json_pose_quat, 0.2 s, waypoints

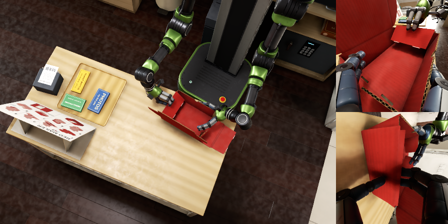R 572 -70 830, 3 88 -47, -10 47 88, 24, tips 0 -21 125, 12 21 132, -12 18 132. L 546 100 834, 55 -77 -34, -83 -52 -17, 126, tips 0 85 139, 12 -66 148, -12 -68 149. Base. Camera 1128 228 2548, -28 -16 -95, -52 85 1
{"right": {"position": [0.572, -0.070, 0.830], "rotation": [0.039, -0.037, 0.857, 0.513], "gripper": 0.024, "thumb": [0.000, -0.021, 0.125], "index": [0.012, 0.021, 0.132], "middle": [-0.012, 0.018, 0.132]}, "left": {"position": [0.546, 0.100, 0.834], "rotation": [0.216, 0.691, -0.437, 0.534], "gripper": 0.126, "thumb": [0.000, 0.085, 0.139], "index": [0.012, -0.066, 0.148], "middle": [-0.012, -0.068, 0.149]}, "base": [0.000, 0.000, 0.000]}

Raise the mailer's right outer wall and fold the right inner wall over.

{"right": {"position": [0.570, -0.070, 0.827], "rotation": [0.036, -0.037, 0.855, 0.517], "gripper": 0.009, "thumb": [0.000, -0.019, 0.126], "index": [0.012, 0.012, 0.127], "middle": [-0.012, 0.008, 0.127]}, "left": {"position": [0.547, 0.100, 0.834], "rotation": [0.214, 0.691, -0.437, 0.534], "thumb": [0.000, 0.082, 0.141], "index": [0.012, -0.067, 0.148]}}
